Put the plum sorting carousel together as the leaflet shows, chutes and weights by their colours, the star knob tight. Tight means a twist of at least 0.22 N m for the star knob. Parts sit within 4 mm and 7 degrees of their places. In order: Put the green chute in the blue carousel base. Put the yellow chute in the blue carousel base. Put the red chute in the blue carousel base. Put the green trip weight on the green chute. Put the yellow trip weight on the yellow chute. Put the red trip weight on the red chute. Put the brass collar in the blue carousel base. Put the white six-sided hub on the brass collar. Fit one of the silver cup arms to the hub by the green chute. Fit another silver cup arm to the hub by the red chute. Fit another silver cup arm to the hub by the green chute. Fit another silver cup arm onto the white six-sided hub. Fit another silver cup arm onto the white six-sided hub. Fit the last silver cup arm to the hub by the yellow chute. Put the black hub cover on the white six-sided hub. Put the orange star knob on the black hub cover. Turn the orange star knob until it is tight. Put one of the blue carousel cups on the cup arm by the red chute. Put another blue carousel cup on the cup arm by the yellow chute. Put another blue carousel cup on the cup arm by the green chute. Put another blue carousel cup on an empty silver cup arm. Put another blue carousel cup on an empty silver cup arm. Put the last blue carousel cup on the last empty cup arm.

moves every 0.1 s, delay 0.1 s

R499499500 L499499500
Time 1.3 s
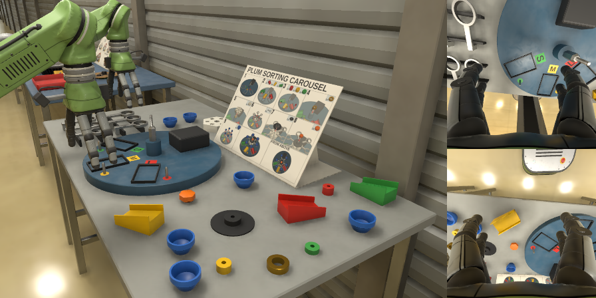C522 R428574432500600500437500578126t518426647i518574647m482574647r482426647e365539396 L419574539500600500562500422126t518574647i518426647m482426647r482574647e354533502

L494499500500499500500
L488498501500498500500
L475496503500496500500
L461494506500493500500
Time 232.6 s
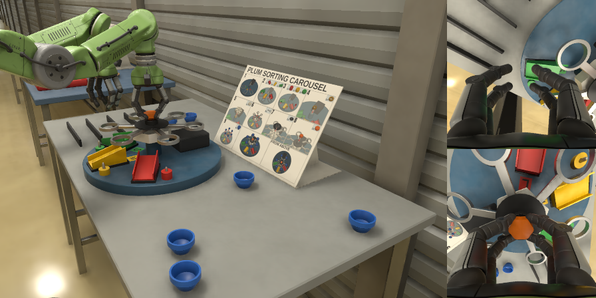C522 R443580517500600500400500499015t519484645i518515645m482514644r482485644e400534454 L400580549500600500589500455031t519524647i518477646m482476647r482523647e336533508

R500498496500562500500
R500498496500562500500
R499498496500562500500
R499498496500562500500
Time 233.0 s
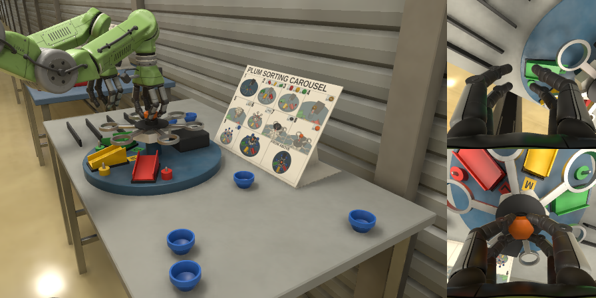C522 R443581517500600500436500577015t519484645i518515645m482514644r482485644e401536454 L400580549500600500589500455031t519524647i518477646m482476647r482523647e336533507

R499498496500562500500
R498498496500562500500
R498498497500562500500
R498498497500562501500
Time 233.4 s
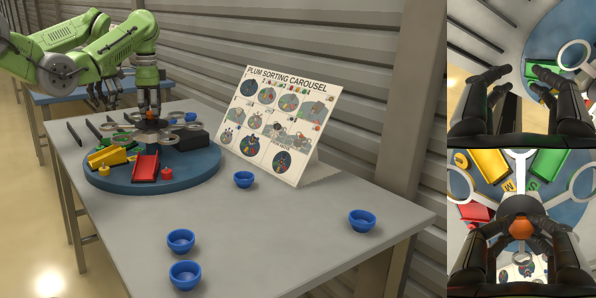C522 R444581517501600500519500598015t519484645i518515645m482514644r482485644e401538455 L400580548500600500589500455031t519524647i518477646m482476647r482523647e336533507

R498498497500562501500
R498498497500562500500
R498498498500562500500
R498498498500558500500
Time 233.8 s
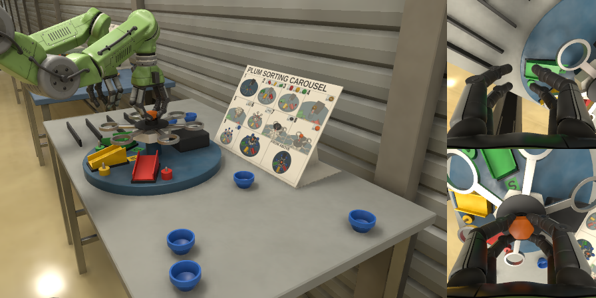C522 R444581516500600500587500548015t519484645i518515645m482514644r482486644e401539455 L400580548500600500589500455031t519524647i518477646m482476647r482523647e336533507

R498498498500538500500
R499498498500516500500m500460473r500538474
hold
hold
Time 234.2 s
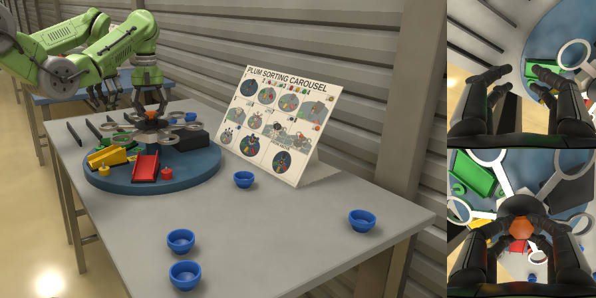C522 R443581516500600500598500518015t519483645i518515645m482515644r482487644e401540455 L400580548500600500589500455031t519524647i518477646m482476647r482523647e336533508

R499497499t500524488i500466480m500468482r500530483
Rt500509497i500487495m500488496r500511496
Rt500499500i500500501m500500501r500500501
Rt500499500i500501500m500501500r500499500
Rt500499499i500501499r500499499
Rt500499499i500501499m500501499r500499499
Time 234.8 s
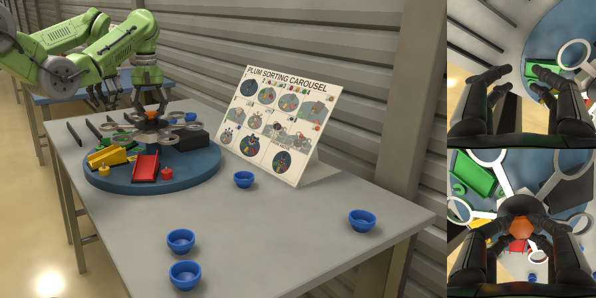C522 R443580516500600500599500517020t519481645i518517646m482518646r482484646e401540455 L400580548500600500589500455031t519524647i518477646m482476647r482523647e336533508

Rt500494500i500507500m500505500r500493500
Rt500488501i500512500m500512500r500486501
Rt500491502i500512501m500512501r500486502
R499499498i500507501m500507501r500492501
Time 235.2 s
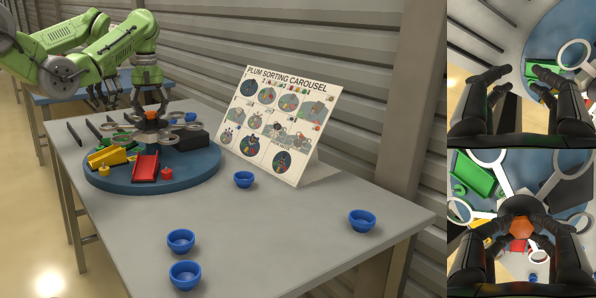C522 R443580516500600500599500517037t519472646i518526646m482525646r482476646e401540455 L400580548500600500589500455031t519524647i518477646m482476647r482523647e336533508

Rt500497501i500505501m500505501r500495501
Rt500492500i500508500m500508500r500492500
R500494499t500487500i500513500m500513500r500487500
R500486498t500484500i500517500m500517500r500483500
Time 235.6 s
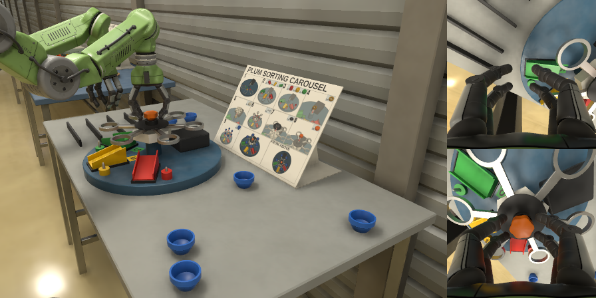C522 R443580516500600500599500517052t519465647i518534647m482534646r482467647e401539455 L400580548500600500589500455031t519524647i518477646m482476647r482523647e336533508

R502481490t500483500i500518500m500518500r500482500
R505483476500498500500r500487500
R510492460500497500500
R514503445500495501500
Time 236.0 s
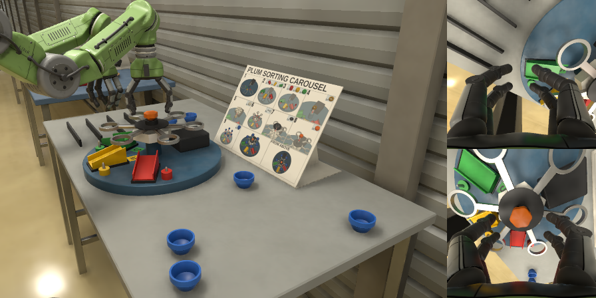C522 R445573510501600500598499518089t519447647i518553647m482552647r482448647e401539450 L400580548500600500589500455031t519524647i518477646m482476647r482523647e336533508

R517511436500495501500
R518514432499495500500
R519515432499495500500
R518515433499494500500
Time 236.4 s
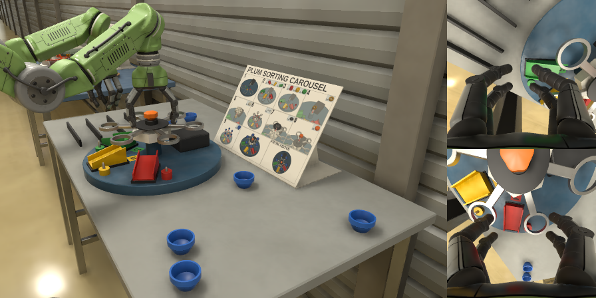C522 R452578485500600501597500525092t519446647i518554647m482554646r482447647e398544435 L400580548500600500589500455031t519524647i518477646m482476647r482523647e336533508

R518516433499494500500
R518515433499494500500
R518516433499494500500
R518516433499495499500
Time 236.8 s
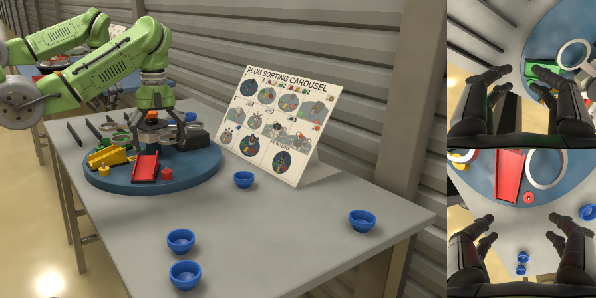C522 R460584457500600501594500533092t519446647i518554647m482554646r482447647e394547424 L400580548500600500589500455031t519524647i518477646m482476647r482523647e336533508

R518516432499495499500
R518515432499494500500
R518514433499494500500
R518515433499495499500
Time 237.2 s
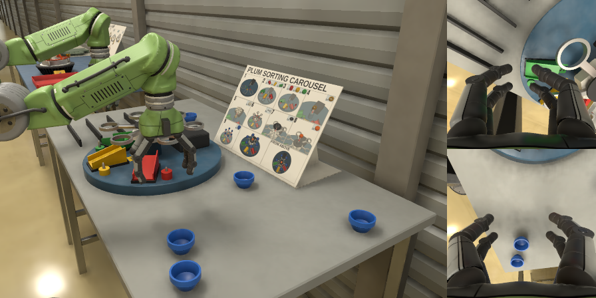C522 R468590430499600501591500541092t519446647i518554647m482554646r482446647e395549417 L400580548500600500589500455031t519524647i518477646m482476647r482523647e336533508

R518515432499495499500
R518515432499494499500
R517514434499494499500
R517514436499495499500
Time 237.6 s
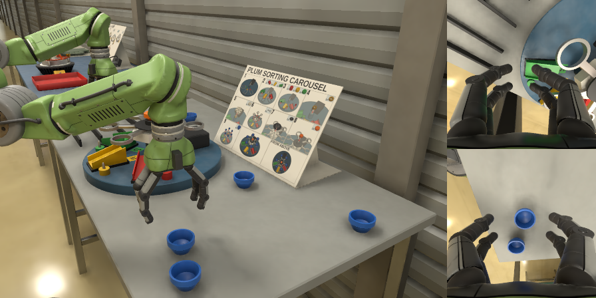C522 R475597403499600501588500548092t519446647i518554647m482554646r482446647e401548410 L400580548500600500589500455031t519524647i518477646m482476647r482523647e336533508

R514512445499496499500
R510508461499497499500
R505504477499498499500
R502500490
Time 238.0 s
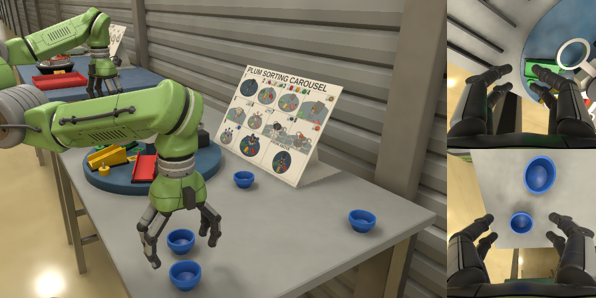C522 R481601383500600501585500552092t519446647i518554647m482554646r482446647e408546404 L400580548500600500589500455031t519524647i518477646m482476647r482523647e336533508

hold
hold
hold
hold
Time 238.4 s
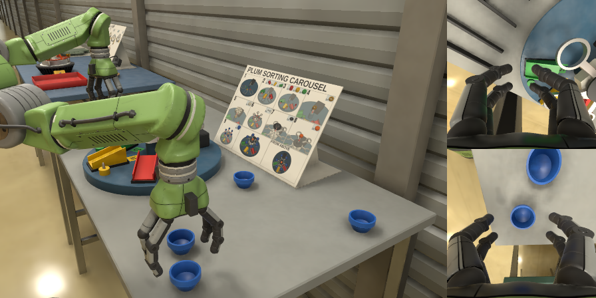C522 R481601382500600501585500553092t519446647i518554647m482554646r482446647e408546404 L400580548500600500589500455031t519524647i518477646m482476647r482523647e336533508

hold
hold
R498499501
hold
hold
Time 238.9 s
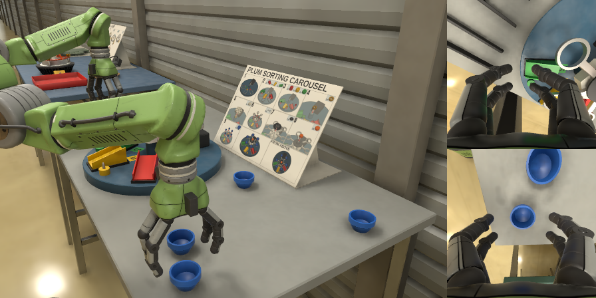C522 R481602382500600500585500553092t519446647i518554647m482554646r482446647e407546404 L400580548500600500589500455031t519524647i518477646m482476647r482523647e336533508

R499499501
hold
R499500500t500504500i500498500m500497500r500502500
R500507500t500510500i500492500m500492500r500507500
R501514501t500513500i500488500m500488500r500512500
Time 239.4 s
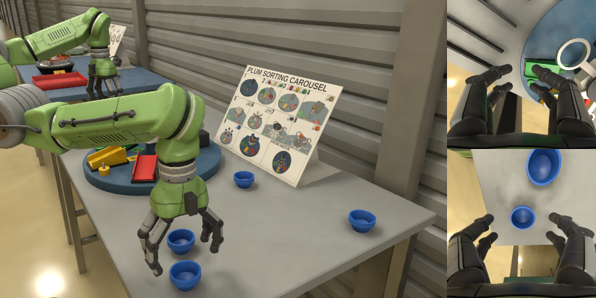C522 R481602382500600500585500553089t519448647i518553647m482553646r482447647e408546404 L400580548500600500589500455031t519524647i518477646m482476647r482523647e336533508

R501520501i500488500m500488500r500512500
R500522501i500488500m500488500r500512500
R499518500t500502500i500488500m500488500r500512500
R499510500t500503500i500488500m500488500r500512500
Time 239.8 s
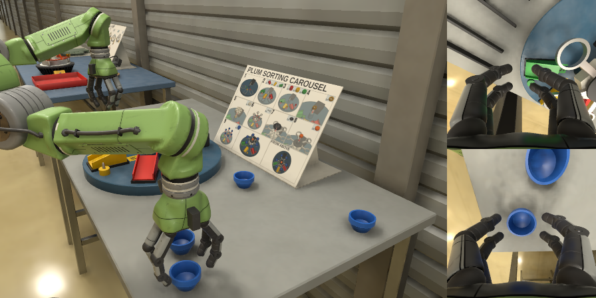C522 R482611382500600501585500553063t519459647i518539647m482538646r482461647e408547404 L400580548500600500589500455031t519524647i518477646m482476647r482523647e336533508

Rt500508500i500494500m500494500r500506500
Rt500512500i500495500m500495500r500505500
Rt500501500m500498500
Rt500500499i500492498m500493498r500508498
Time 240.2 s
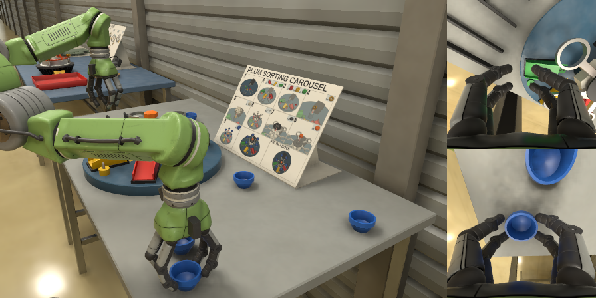C522 R482612382500600501585500553046t519469647i518531647m482530647r482469647e408547404 L400580548500600500589500455031t519524647i518477646m482476647r482523647e336533508

R499495501t500503498i500486496m500488497r500514496
R499490501t500509498i500483495m500484496r500518495
R499483500
R498478500m500489497
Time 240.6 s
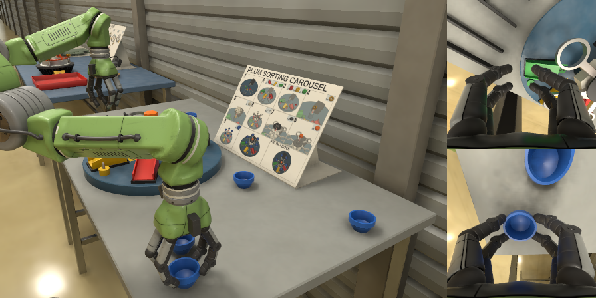C522 R482610382500600500585500553043t519468646i518527646m482524645r482471646e408547404 L400580548500600500589500455031t519524647i518477646m482476647r482523647e336533508

R499476500
R499480500
R499488500t499506499
hold
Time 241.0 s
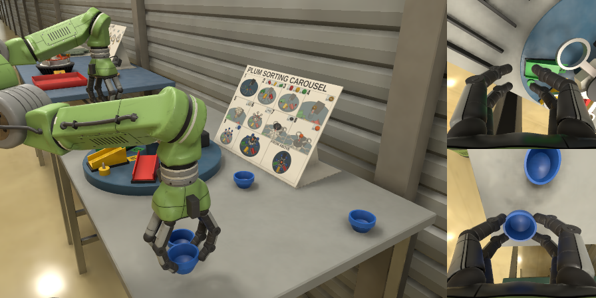C522 R482602382500600500585499553043t519469646i518527646m482524645r482471646e408546404 L400580548500600500589500455031t519524647i518477646m482476647r482523647e336533508

hold
hold
R497497508
R495494518
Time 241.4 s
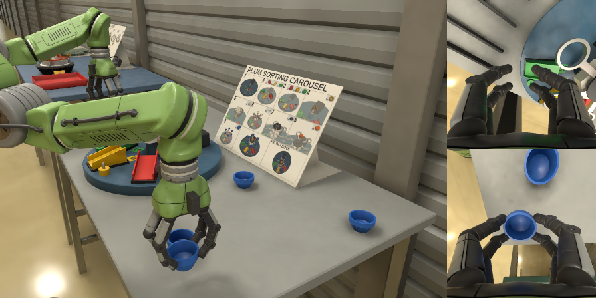C522 R482601383500600501585500553043t519468646i518527646m482524645r482471646e408546404 L400580548500600500589500455031t519524647i518477646m482476647r482523647e336533508

R492490533499499500500
R490486547
R489484556500500500500
R488483560
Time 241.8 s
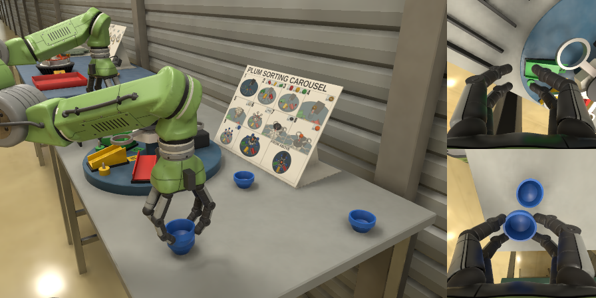C522 R478596400500600499585500553043t519468646i518527646m482524645r482471646e403548411 L400580548500600500589500455031t519524647i518477646m482476647r482523647e336533508

R487483562
R487483562
R487483562
R487483562
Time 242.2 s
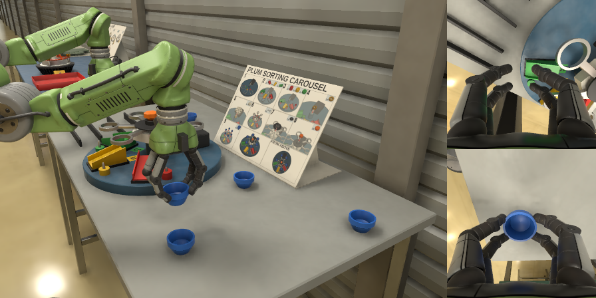C522 R473589426501600499585500553043t519468646i518527646m482524645r482471646e399548418 L400580548500600500589500455031t519524647i518477646m482476647r482523647e336533508

R487484562
R488483563
R488483563
R488483562
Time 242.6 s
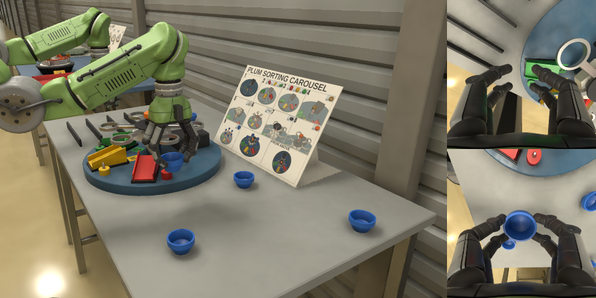C522 R468583452500600499585500553043t519468646i518527646m482524645r482471646e400545425 L400580548500600500589500455031t519524647i518477646m482476647r482523647e336533508

R487483562
R487485562
R488490559
R489494554
